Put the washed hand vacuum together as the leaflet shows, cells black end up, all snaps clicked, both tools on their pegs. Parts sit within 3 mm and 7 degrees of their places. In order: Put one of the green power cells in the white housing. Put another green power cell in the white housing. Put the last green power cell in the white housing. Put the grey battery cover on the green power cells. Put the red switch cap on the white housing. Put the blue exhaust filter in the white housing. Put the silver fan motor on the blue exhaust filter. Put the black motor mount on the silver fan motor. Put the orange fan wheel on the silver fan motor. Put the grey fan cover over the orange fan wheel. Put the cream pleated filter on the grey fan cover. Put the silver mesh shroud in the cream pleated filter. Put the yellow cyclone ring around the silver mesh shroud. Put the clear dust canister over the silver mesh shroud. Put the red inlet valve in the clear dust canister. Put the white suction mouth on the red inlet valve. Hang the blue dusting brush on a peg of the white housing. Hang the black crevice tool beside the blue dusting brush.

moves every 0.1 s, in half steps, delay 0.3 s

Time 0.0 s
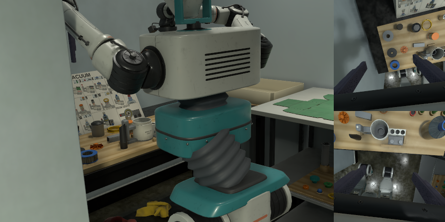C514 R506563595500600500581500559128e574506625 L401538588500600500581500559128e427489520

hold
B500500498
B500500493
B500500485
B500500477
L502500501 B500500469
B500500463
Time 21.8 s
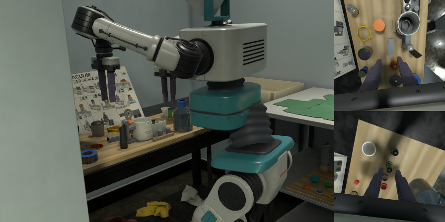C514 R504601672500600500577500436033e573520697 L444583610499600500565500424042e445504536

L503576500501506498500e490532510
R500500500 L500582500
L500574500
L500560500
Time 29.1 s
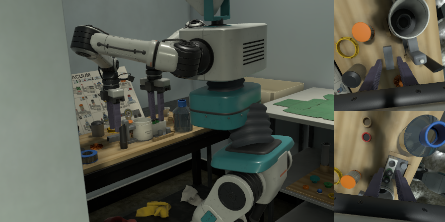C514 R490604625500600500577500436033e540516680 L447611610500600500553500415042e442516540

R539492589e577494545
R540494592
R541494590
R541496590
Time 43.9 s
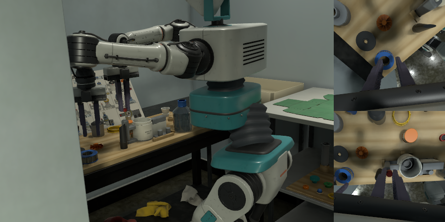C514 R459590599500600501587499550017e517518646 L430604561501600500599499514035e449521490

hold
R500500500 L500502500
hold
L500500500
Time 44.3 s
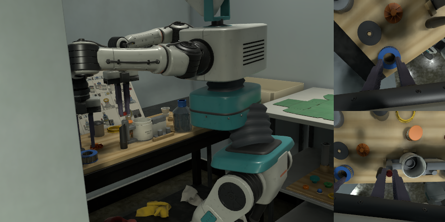C514 R459592598500600500586500551017e517519646 L428610559500600500598500518035e449524489

R500508500
R499520502
R499524502
R500522500
R500514500
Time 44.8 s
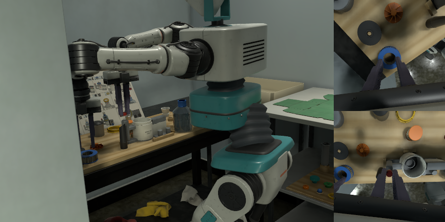C514 R459593599500600500586500551017e517520646 L428610559500600500598500518035e449524489

hold
hold
R500510500 L500500500500500500465
R500514500
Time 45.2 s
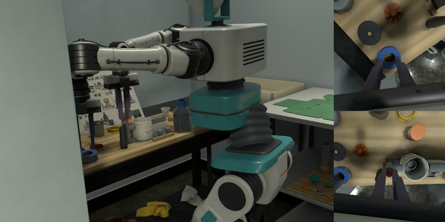C514 R459596599500600500586500551017e516522646 L428610559500600500598500518035e449524489

R500516500
R500518500
L497502500
hold
R500514500
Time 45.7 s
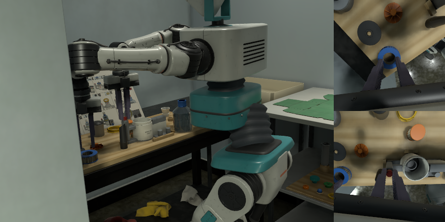C514 R459597599500600500586500551017e516522646 L428610559500600500598500518012e449524489

R500508500
R500506500
R500504500 L500502500
L500516500
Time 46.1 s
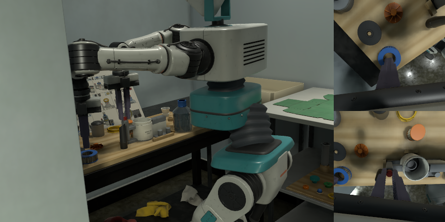C514 R459597599500600500586500551017e516522646 L428610559500600500598500518000e449524489

L502530501
L502532501
L500526500
L498516499
hold
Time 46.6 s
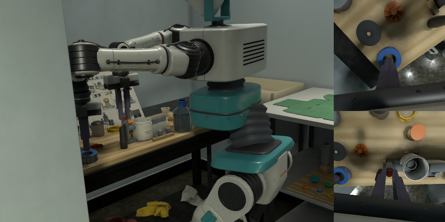C514 R459597599500600500586500551017e516522646 L428614559500600500598500518000e448526490

hold
hold
R500504500500500500526 L500500500500500500513
hold
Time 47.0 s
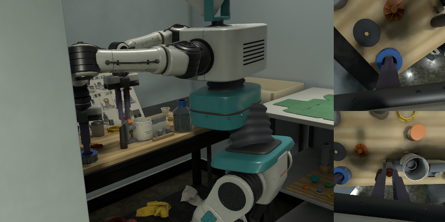C514 R459597599500600500586500551017e516522646 L428617559500600500598500518000e448526490

hold
hold
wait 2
R500486500 L500488503
R499464502 L502466504
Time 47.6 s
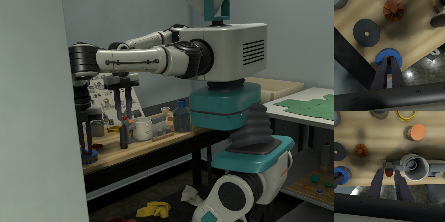C514 R459597599500600500586500551043e516522646 L428617559500600500598500518011e448526490

R497454523 L511444511500498500500
R497458559 L525430527500494500500
R496474586 L534422541500492500500
R494496599 L540420546500492500500e491462531
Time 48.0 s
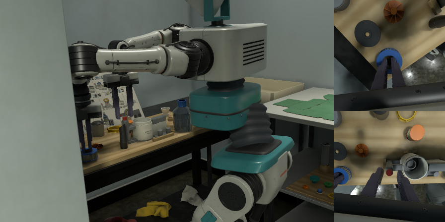C514 R458592599500600500586500551043e517519647 L428612559500600500598500518011e449525490

R492510601 L543422549498492499500e489456540
R492514601 L546424551498490499500e490458543
R493514603 L550434557501488498500e492458549
R493514603 L556450564501488498500
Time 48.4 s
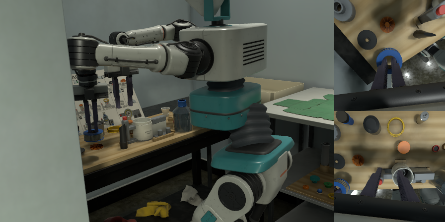C514 R457588618500600500586500551043e522518658 L436595568499600500597501524011e447517496

R493514603 L561470571501488498500
R493514603 L566486575500486500500
R495518595 L566496577500486500500e495470588
R494524582 L568500579501486498500e501472590
